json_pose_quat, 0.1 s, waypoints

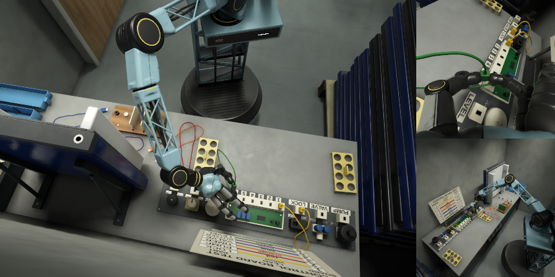R 812 -103 108, 14 77 -62, 96 6 28, 13, tips 0 -20 158, 30 120 162, 0 16 160, -30 126 155. Base. Camera 993 -209 1140, -36 3 -93, 15 99 -3
{"arm": {"position": [0.812, -0.103, 0.108], "rotation": [0.212, -0.572, -0.695, -0.379], "gripper": 0.013, "thumb": [0.000, -0.020, 0.158], "index": [0.030, 0.120, 0.162], "middle": [0.000, 0.016, 0.160], "ring": [-0.030, 0.126, 0.155]}, "base": [0.000, 0.000, 0.000]}

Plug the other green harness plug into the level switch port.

{"arm": {"position": [0.819, -0.142, 0.114], "rotation": [0.248, -0.654, -0.594, -0.397], "gripper": 0.000, "thumb": [0.000, -0.002, 0.147], "index": [0.030, 0.121, 0.161], "middle": [0.000, -0.013, 0.140]}}
